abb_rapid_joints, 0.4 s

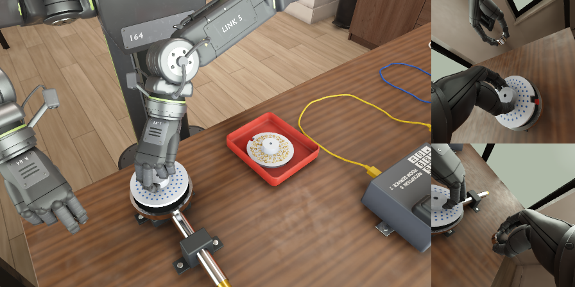R joints 123 66 -122 104 88 -50 23, 553 -304 134, 0 0 -100, 96 28 0, 24, tips 13 20 105, 20 57 105, 5 57 105, -9 36 47, -18 35 43. L joints 104 2 -106 84 80 -48 45, 517 -162 95, 0 0 -100, -70 72 1, 28, tips 13 -16 104, 20 -57 105, 5 -57 105, -8 -35 47, -18 -35 42. Torso joints 564. Camera 883 -216 538, -63 29 -72, 46 89 -4
T_ROB_R: MoveAbsJ [122.7,65.6,-122.4,103.8,88.2,-50.3,23.3], vmax, fine, tool0;
T_ROB_R: g_MoveTo 23.8;
T_ROB_R: Set_thumb [12.8,20.3,104.7];
T_ROB_R: Set_index [19.8,56.5,105.3];
T_ROB_R: Set_middle [4.8,56.8,105.1];
T_ROB_R: Set_ring [-8.5,35.9,46.9];
T_ROB_R: Set_little [-18.4,35.2,43.0];
T_ROB_L: MoveAbsJ [104.1,1.6,-105.6,83.7,80.0,-47.8,45.3], vmax, fine, tool0;
T_ROB_L: g_MoveTo 28.0;
T_ROB_L: Set_thumb [12.6,-16.4,104.4];
T_ROB_L: Set_index [20.2,-56.5,105.5];
T_ROB_L: Set_middle [5.1,-57.4,104.7];
T_ROB_L: Set_ring [-8.5,-35.2,46.8];
T_ROB_L: Set_little [-18.4,-35.3,42.4];
Set_torso [564.4];

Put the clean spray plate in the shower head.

T_ROB_R: g_MoveTo 8.9;
T_ROB_R: Set_thumb [14.1,35.3,101.2];
T_ROB_R: Set_index [18.7,49.9,104.0];
T_ROB_R: Set_middle [5.2,48.4,102.3];
T_ROB_R: Set_ring [-8.8,35.2,47.4];
T_ROB_R: Set_little [-18.1,35.2,43.2];
T_ROB_L: MoveAbsJ [102.8,1.4,-106.2,83.4,79.0,-46.8,45.1], vmax, fine, tool0;
T_ROB_L: g_MoveTo 13.0;
T_ROB_L: Set_thumb [14.2,-31.5,101.3];
T_ROB_L: Set_index [19.2,-47.6,103.3];
T_ROB_L: Set_middle [5.0,-51.6,102.7];
T_ROB_L: Set_ring [-8.6,-35.4,46.8];
T_ROB_L: Set_little [-18.1,-35.3,42.3];
